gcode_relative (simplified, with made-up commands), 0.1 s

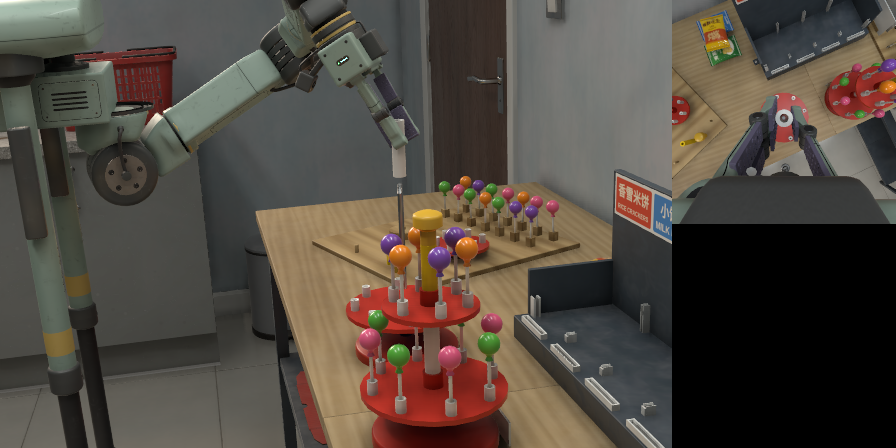R 627 -361 321, 45 -21 -87, -42 -91 0, 17. Base. Camera 358 -1520 544, 14 95 -28, 98 -17 -6

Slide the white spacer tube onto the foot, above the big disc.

G91 G1 X0.1 Y-0.1 Z-3.2 A-0.2 B-0.5 C0.0 S7.7
